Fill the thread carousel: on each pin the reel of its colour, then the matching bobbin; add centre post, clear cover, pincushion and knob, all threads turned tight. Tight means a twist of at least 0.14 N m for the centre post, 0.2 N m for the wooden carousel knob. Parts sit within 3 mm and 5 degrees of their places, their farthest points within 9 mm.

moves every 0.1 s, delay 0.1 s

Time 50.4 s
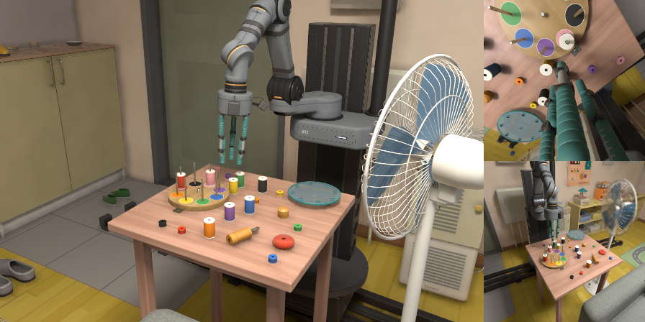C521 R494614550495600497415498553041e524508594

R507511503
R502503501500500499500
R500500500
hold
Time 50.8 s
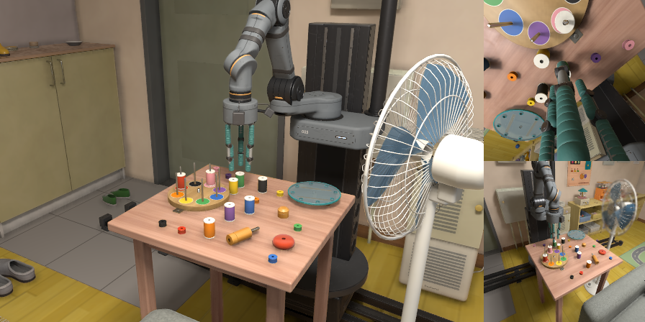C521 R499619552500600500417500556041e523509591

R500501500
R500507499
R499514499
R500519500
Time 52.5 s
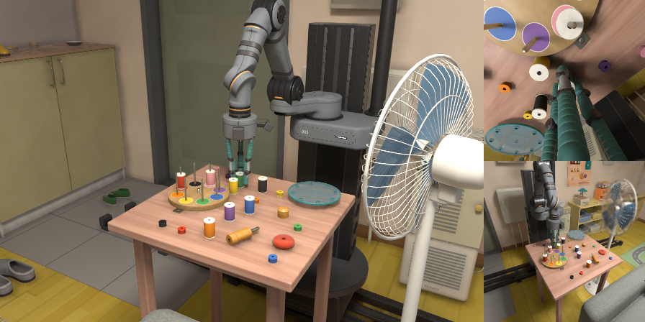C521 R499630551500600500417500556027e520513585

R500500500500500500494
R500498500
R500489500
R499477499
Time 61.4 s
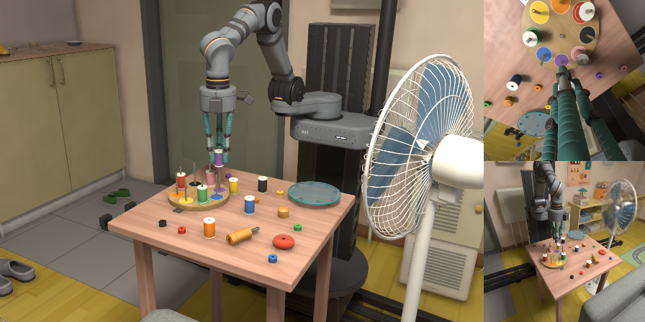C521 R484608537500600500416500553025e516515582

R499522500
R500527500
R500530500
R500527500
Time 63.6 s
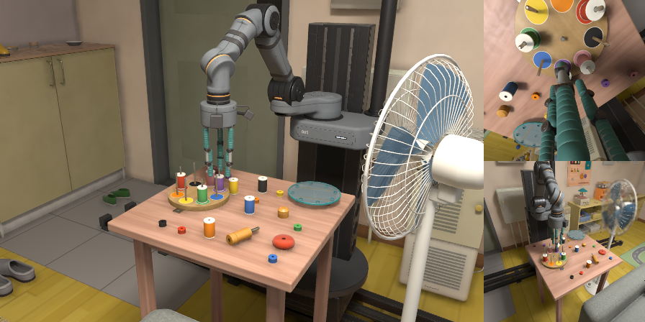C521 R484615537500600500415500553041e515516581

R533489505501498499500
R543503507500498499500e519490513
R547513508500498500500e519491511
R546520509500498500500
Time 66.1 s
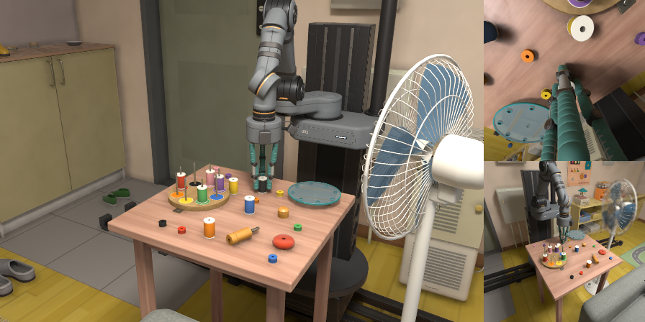C521 R516630542500600500413500549027e528513580

hold
R500499500500500500494
hold
R500498500
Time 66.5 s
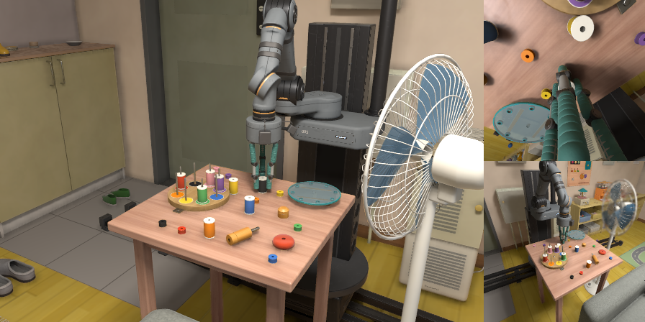C521 R516630542500600500413500549026e528513580

R499491500
R495482501500501500500
R486472502500505500500
R475466503500508500500
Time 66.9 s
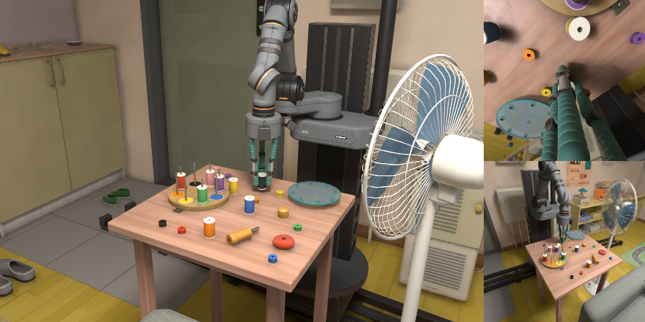C521 R515626542500600500413500550026e529511583

R466467504500511500500
R459473504500514500500
R455478504500515500500
R453482505501516500500
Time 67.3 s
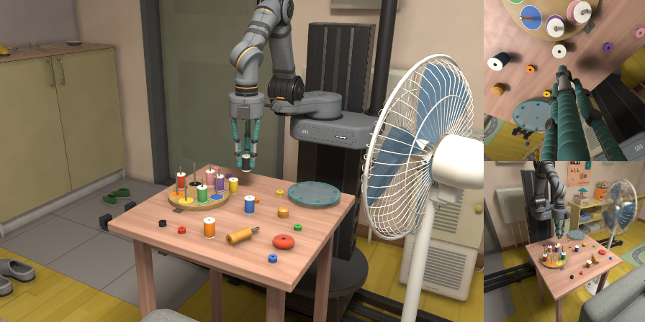C521 R501612544500600500423500563026e525509590

R451486506501516501500
R451489505500516501500
R452494505500516501500
R454498505500516501500
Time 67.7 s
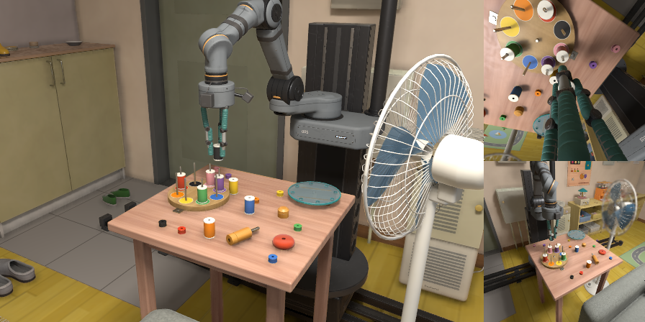C521 R480605546501600500440500580026e516512589

R466504503500512501500
R479508502500507501500
R491506501
hold
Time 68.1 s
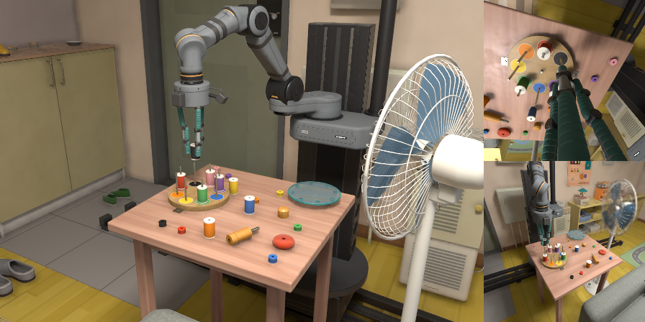C521 R465606548501600501455500589026e506518586

hold
hold
R501503499
R501505498
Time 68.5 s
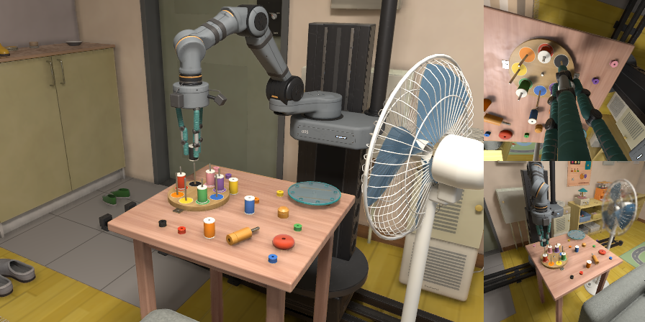C521 R465607548500600500456500590026e506518586

R501506498
R501508499
R501515500
R500523500
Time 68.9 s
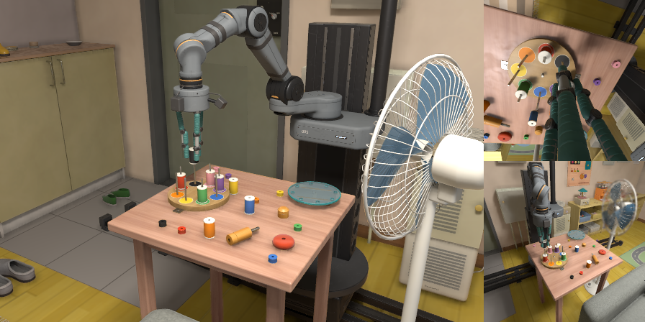C521 R465610547500600501456499590026e506518586

R500528500
R500529500
R500524500499500500500
R500518500
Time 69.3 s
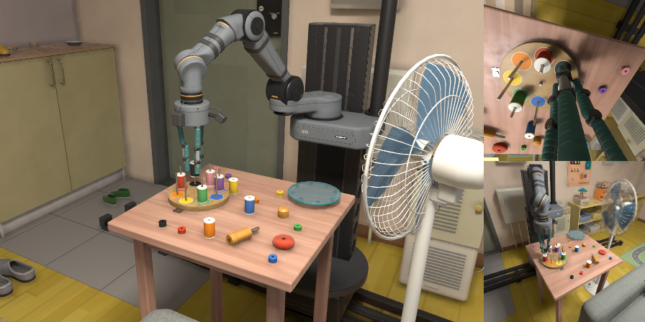C521 R465621548500600501456499590026e503521583

R500510500
hold
hold
hold
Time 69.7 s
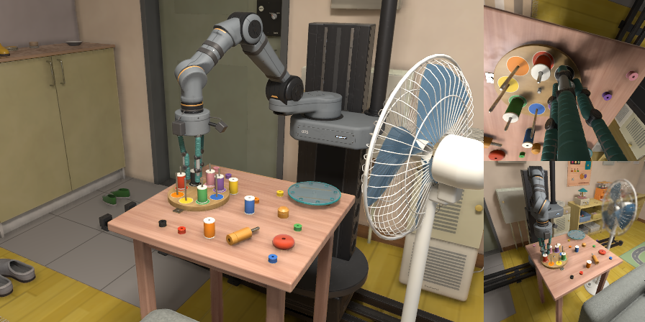C521 R465626548500600500456500590026e502523582

R500500500500500500514
hold
hold
hold
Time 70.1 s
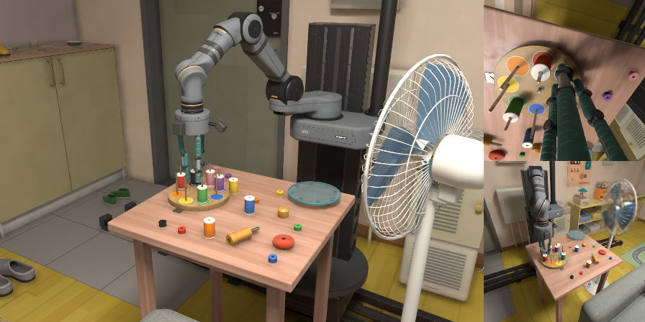C521 R465626547500600500456500590036e502523582

R500498500
R500490500
R500480500
R501470499
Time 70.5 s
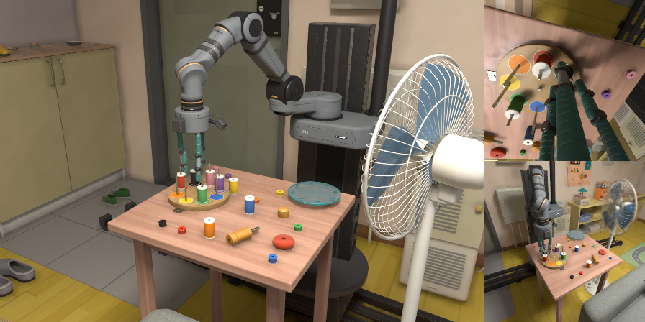C521 R465623547500600500456500590041e503522583

R504464496500498500500
R513468488500494500500
R522476479501491500500
R531486470501487500500
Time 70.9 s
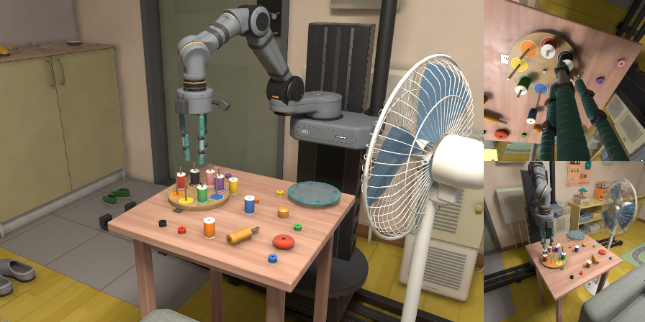C521 R469609544500600499451500587041e508518585

R536495465501485499500
R538502464500484499500e515504481
R537507465500484500500
R536510466500484500500
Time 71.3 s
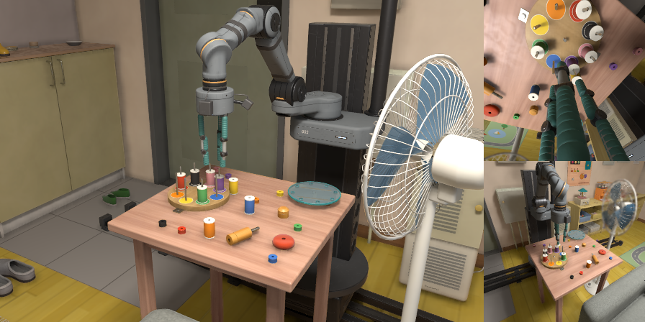C521 R484607529500600500432500573041e515518577

R536513465500484500500
R535517467499486500500
R532519470499487500500
R523518478500490500500
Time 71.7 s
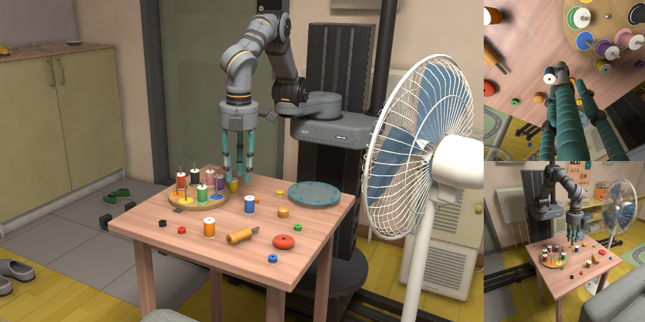C521 R500614514500600500417500556041e522521566

R514516486499494500500
R506509494499497499500
R501503499
hold
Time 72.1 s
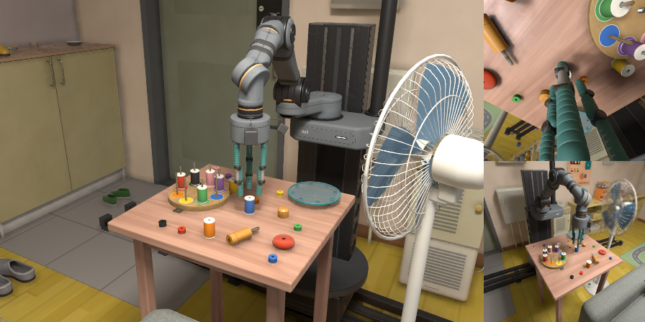C521 R505619509500600500413500549041e525524560

hold
R500506500
R501514501
R500519501
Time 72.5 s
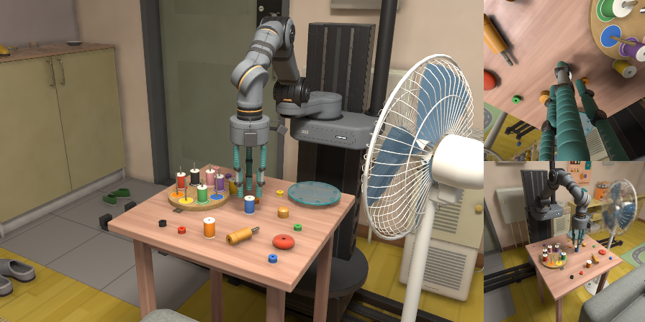C521 R505621509500600500413500549041e525525560

R500520500
R500517500
R500512500
R499506500
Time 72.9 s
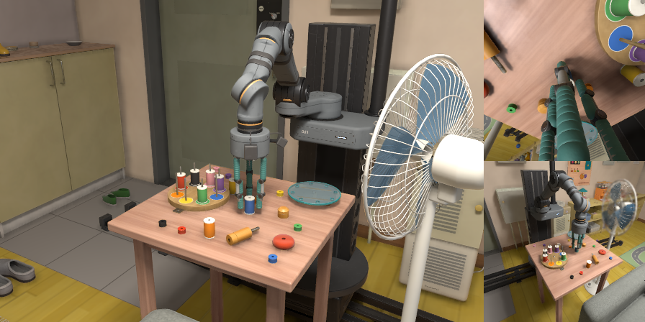C521 R505629509500600500413500549041e524527558

hold
R500500500
hold
R500500500500500500481
hold
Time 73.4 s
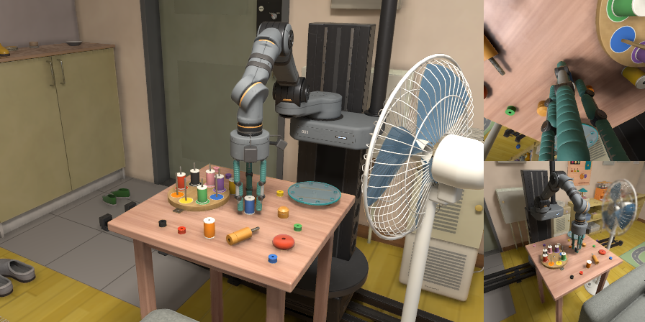C521 R505630509500600500413500549040e523528557

hold
hold
hold
hold
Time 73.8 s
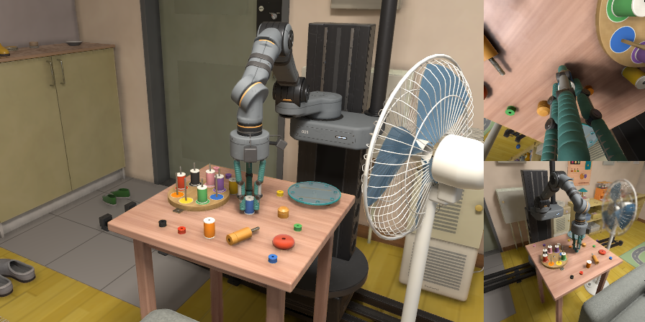C521 R505630509500600500413500549026e523528557

R500498500500500500495
R500491500500501500500
R498481501500502500500
R493472505500507500500
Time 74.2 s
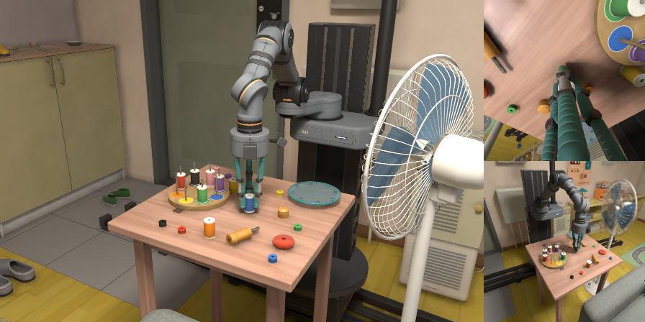C521 R505628509500600500413500550025e524527558

R489468509500512500500
R487472510500514500500
R485479510501515500500
R484484511501517500500
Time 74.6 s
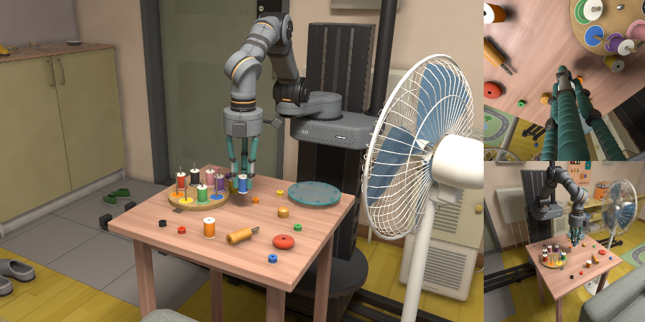C521 R500615513500600499423501564025e523522564

R484487511501517500500
R484488511500516500500
R485491511500516500500
R485493511500517500500
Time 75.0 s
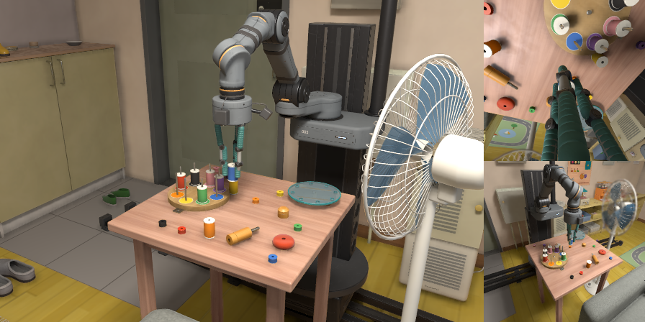C521 R493609518500600500442500582025e521520567

R484493511501517500500
R484494511501517500500
R485497511500516500500
R486499510500515501500
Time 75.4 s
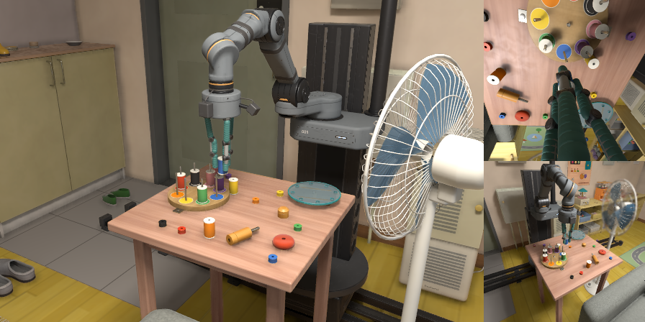C521 R486606522501600500465500594025e518520570

R488501508500512501500
R493501504500507500500
hold
R500500500
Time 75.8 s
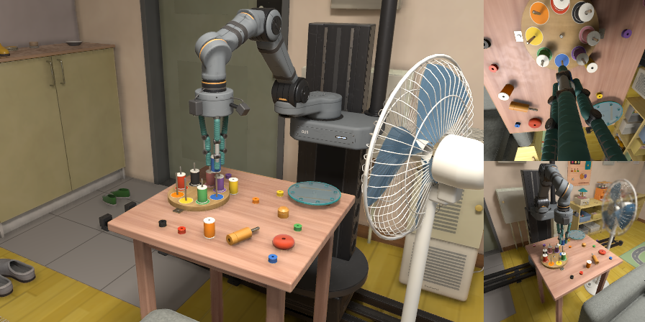C521 R482607525500600500480500598025e516519572

hold
R500501500
R500505500
R501509500
R501516499
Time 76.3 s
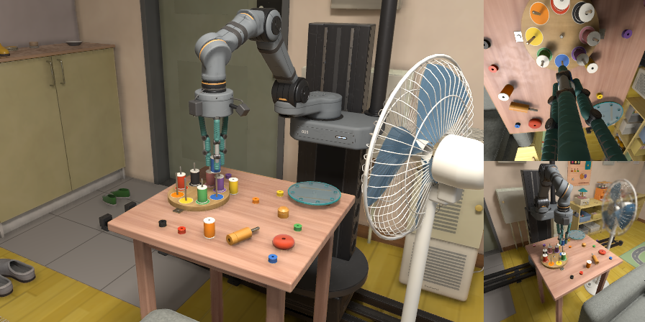C521 R482608525500600500479500598025e515520572

R500522499
R500528500e493508497
R500530501
R500527500
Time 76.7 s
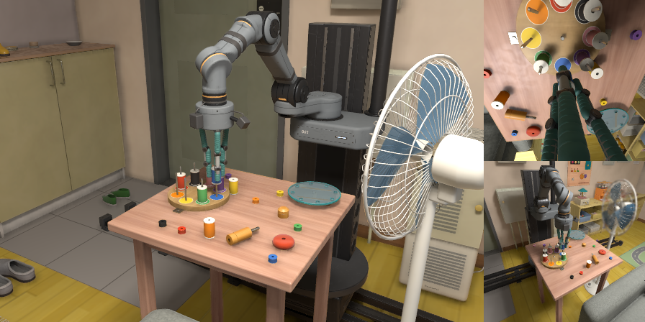C521 R483617525500600501479500598025e514522570

R500521500
R500512500
R500503500
hold
